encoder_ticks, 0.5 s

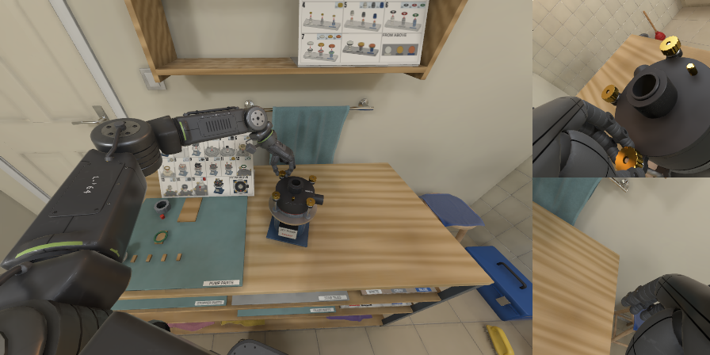R joints 28 105 -4 120 96 -71 30, 419 -384 383, 0 0 -100, 100 0 0, 81, tips 13 -10 103, 18 89 104, 3 90 105, -11 90 102, -24 88 86. L joints 97 37 -101 76 124 -58 -49, 587 116 224, 0 1 -100, -20 98 1, 15, tips 16 -26 104, 20 -55 105, 4 -52 104, -8 -35 48, -18 -35 43. Torso joints 719. Base. Head 18 42. Camera 134 25 616, 71 23 -67, 31 -95 0
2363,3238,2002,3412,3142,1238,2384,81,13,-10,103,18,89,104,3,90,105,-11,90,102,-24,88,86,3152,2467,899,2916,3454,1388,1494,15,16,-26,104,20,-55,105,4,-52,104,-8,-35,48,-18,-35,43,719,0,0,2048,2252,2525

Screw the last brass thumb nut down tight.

2364,3238,2003,3411,3144,1237,2383,81,13,-10,103,18,89,104,3,90,105,-11,90,102,-24,88,86,3111,2397,958,2769,3522,1207,1227,1,11,-49,94,18,-42,101,5,-45,100,-8,-35,47,-18,-35,43,719,0,0,2048,2252,2525
